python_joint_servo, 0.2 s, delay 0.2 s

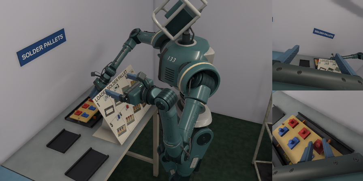R joints 62 73 -98 103 28 -23 -121, 504 -357 58, 68 15 -72, 21 -98 -1, 28. L joints 38 34 30 121 -83 91 -4, 409 276 512, 60 -80 -7, -79 -60 10, 110. Torso joints 497. Base. Camera 536 1130 1041, -18 -82 -55, -97 24 -4
right.servo_j([1.084, 1.276, -1.709, 1.794, 0.494, -0.395, -2.107])
right.gripper.move(0.028)
left.servo_j([0.665, 0.593, 0.518, 2.119, -1.453, 1.583, -0.076])
left.gripper.move(0.110)
torso.move(0.497)
base.move(0.000, 0.000, 0.000)

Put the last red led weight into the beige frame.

right.servo_j([1.144, 1.311, -1.725, 1.843, 0.574, -0.423, -2.172])
right.gripper.move(0.068)
